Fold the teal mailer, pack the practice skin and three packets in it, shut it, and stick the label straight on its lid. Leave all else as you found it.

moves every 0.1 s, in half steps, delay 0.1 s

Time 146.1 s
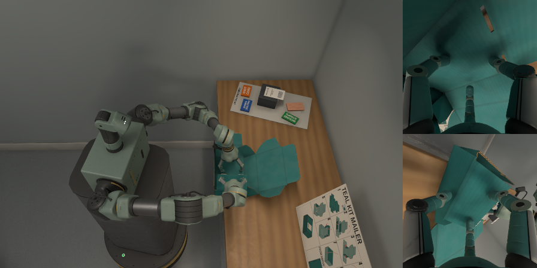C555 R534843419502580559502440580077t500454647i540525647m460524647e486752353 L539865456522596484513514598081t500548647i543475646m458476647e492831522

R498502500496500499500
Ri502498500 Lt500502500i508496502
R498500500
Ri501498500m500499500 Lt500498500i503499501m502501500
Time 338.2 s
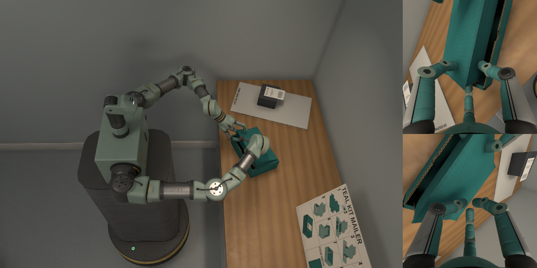C555 R571832469522583551573451548012t500486646i512507647m488507646e510791386 L548844492567572481455520413044t500526650i527482646m475482646e475806564

hold
L498500498
hold
hold
R492506497
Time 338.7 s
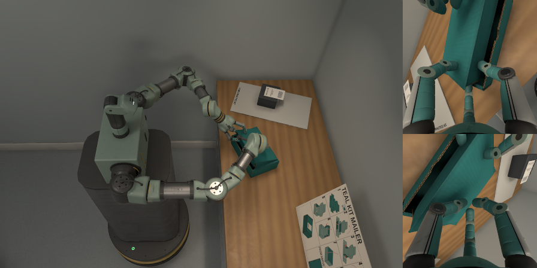C555 R570833471522583551573451548012t500486646i512507647m488507646e510792388 L548844491567572482455520413044t500526650i527482646m475482646e475807564

R489514494
R487522494
R487522492 L496496497
R489518494 L488488500
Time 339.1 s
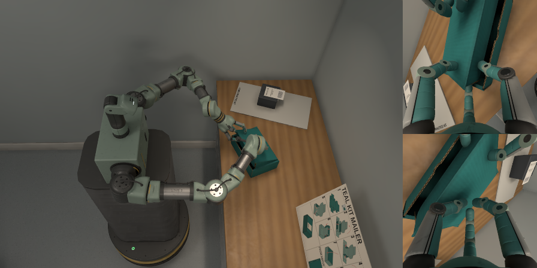C555 R569836470522583551573451548012t500486646i512507647m488507646e510793386 L548844491567572482455520413044t500526650i527482646m475482646e475807564

R491510494 L477476504
R491508494 L461462506
R489512494t500497501 L452452509i497502499
R489516494t500496502 L457450514497500508500t500497500i498501500
